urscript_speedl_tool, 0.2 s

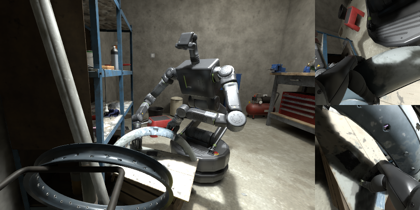R -127 556 1013, 0 100 0, 14 0 -99, 0, tips 15 37 126, 23 49 125, 3 49 126, -12 47 122, -28 49 109. L 109 444 959, -33 91 -25, 8 -24 -97, 96, tips 15 18 120, 21 -110 122, 4 -110 123, -13 -111 119, -28 -105 102. Camera 869, 0 22 98, 100 -2 0

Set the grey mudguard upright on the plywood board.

speedl(in_tool([-0.001, 0.003, -0.003, 0.00, 0.00, 0.00]), a=5) # right
rq_move(255) # right
set_thumb([0.000, 0.000, 0.000]) # right
set_index([0.000, 0.000, 0.000]) # right
set_middle([0.000, 0.000, 0.000]) # right
set_ring([0.000, 0.000, 0.000]) # right
set_little([0.000, 0.000, 0.000]) # right
speedl(in_tool([0.001, 0.004, 0.002, 0.00, 0.00, 0.00]), a=5) # left
rq_move(0) # left
set_thumb([0.000, 0.000, 0.000]) # left
set_index([0.000, 0.000, 0.000]) # left
set_middle([0.000, 0.000, 0.000]) # left
set_ring([0.000, 0.000, 0.000]) # left
set_little([0.000, 0.000, 0.000]) # left
